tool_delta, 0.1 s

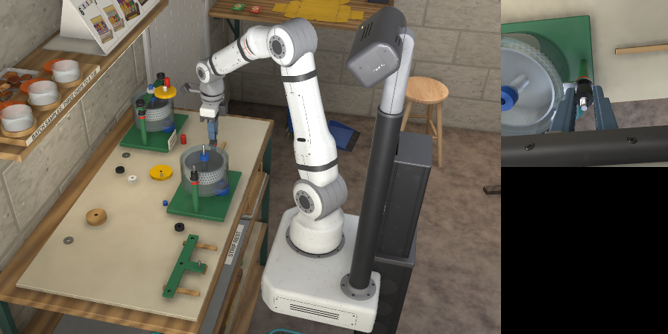R -105 986 1495, 0 100 1, 22 -1 97, 19. Base. Camera 1166, 1 60 80, 100 -1 0

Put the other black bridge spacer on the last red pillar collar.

R500499507500500500494 B500500500
